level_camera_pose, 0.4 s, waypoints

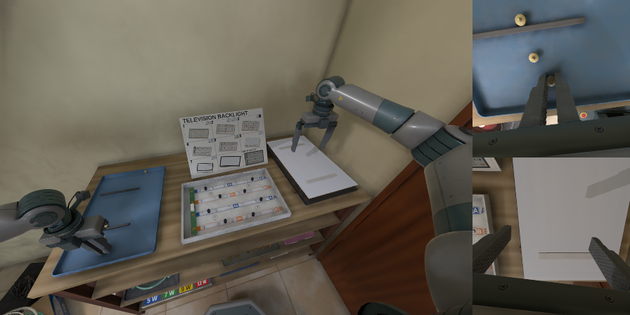R 328 437 572, 0 100 0, 99 0 14, 128. L -452 592 200, 0 100 0, 97 0 25, 13. Base. Camera 611, 0 66 75, 100 0 0
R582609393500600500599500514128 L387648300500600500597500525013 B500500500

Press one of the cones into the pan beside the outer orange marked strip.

L387642300500600501597500526000 B500501500
